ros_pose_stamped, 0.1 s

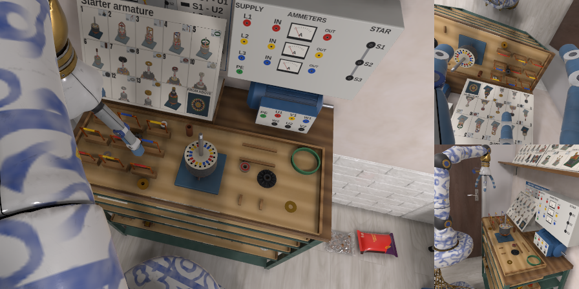R 309 243 390, 0 0 -100, 0 100 0, 142, tips 0 -82 147, 71 41 147, -71 41 147. Base. Camera 158 -29 797, 46 17 -87, 41 -91 4
pose: {position: {x: 0.3086, y: 0.2428, z: 0.3902}, orientation: {x: 0.000, y: 1.000, z: 0.002, w: 0.000}}
gripper: {position: 0.1421}
thumb: {thumb_x: 0.0000, thumb_y: -0.0818, thumb_z: 0.1467}
index: {index_x: 0.0707, index_y: 0.0408, index_z: 0.1468}
middle: {middle_x: -0.0707, middle_y: 0.0408, middle_z: 0.1468}
base: {forward: 0.0000, left: 0.0000, turn_left: 0.000}

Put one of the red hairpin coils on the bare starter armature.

pose: {position: {x: 0.3087, y: 0.2459, z: 0.3894}, orientation: {x: 0.000, y: 1.000, z: 0.000, w: 0.000}}
base: {forward: 0.0046, left: 0.0290, turn_left: 0.059}
